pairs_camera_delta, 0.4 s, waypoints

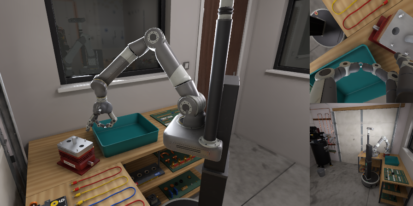R -312 150 1111, 1 93 36, -100 -1 4, 5, tips 0 -16 158, 30 100 174, 0 12 160, -30 100 174. Base. Camera 753, 0 -94 -35

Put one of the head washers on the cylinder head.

position x=-98 y=+44 z=-99 rotation rx=-0.3 ry=-11.9 rz=-4.0 grip=-4 thumb thumb_x=+0 thumb_y=+3 thumb_z=-2 index index_x=+0 index_y=+0 index_z=-1 middle middle_x=+0 middle_y=-4 middle_z=-3 ring ring_x=+0 ring_y=+0 ring_z=+0 | base forward=+0 left=+0 turn_left=+0.0
